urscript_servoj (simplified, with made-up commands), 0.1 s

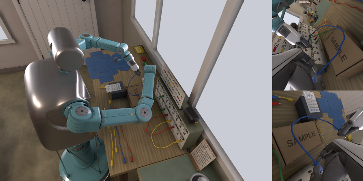R joints 77 11 -60 77 60 -84 -46, 580 -27 932, 35 -30 -89, -5 94 -34, 1, tips 17 35 106, 19 58 108, 6 45 63. L joints 85 48 -81 100 84 -47 -40, 567 152 932, 39 5 -92, -14 99 -1, 1, tips 18 -36 106, 18 -59 108, 6 -46 62. Torso joints 273. Base. Camera 84 -714 1800, 33 60 -73, 89 -46 3
right: servoj([1.3375, 0.1895, -1.0440, 1.3518, 1.0492, -1.4640, -0.8088])
right: rq_move(251)
right: set_thumb([0.017, 0.035, 0.106])
right: set_index([0.019, 0.058, 0.108])
right: set_middle([0.006, 0.045, 0.063])
left: servoj([1.4790, 0.8375, -1.4103, 1.7372, 1.4701, -0.8264, -0.7030])
left: rq_move(251)
left: set_thumb([0.018, -0.036, 0.106])
left: set_index([0.018, -0.059, 0.108])
left: set_middle([0.006, -0.046, 0.062])
set_torso([0.273])
set_base([0.000, 0.000, 0.0000])

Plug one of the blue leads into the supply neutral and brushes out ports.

right: servoj([1.3382, 0.1893, -1.0449, 1.3543, 1.0481, -1.4663, -0.8059])
right: rq_move(255)
right: set_thumb([0.017, 0.040, 0.104])
right: set_index([0.020, 0.052, 0.105])
left: servoj([1.4788, 0.8401, -1.4102, 1.7418, 1.4674, -0.8245, -0.7005])
left: rq_move(255)
left: set_thumb([0.018, -0.040, 0.104])
left: set_index([0.019, -0.055, 0.105])
set_base([0.003, 0.003, -0.0833])
